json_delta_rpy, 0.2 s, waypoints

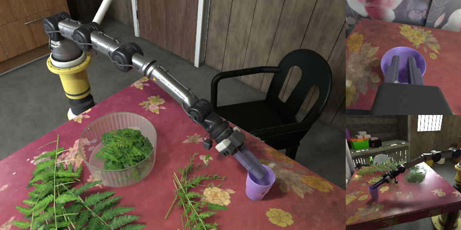R 863 68 105, 88 7 -47, 8 -100 0, 13. Camera 999 -436 768, -49 53 -69, 73 69 0

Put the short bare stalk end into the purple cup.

{"arm": {"position": {"x": -5.8, "y": -0.6, "z": 17.1}, "rotation": {"roll": 0.0, "pitch": 0.1, "yaw": 0.0}}}
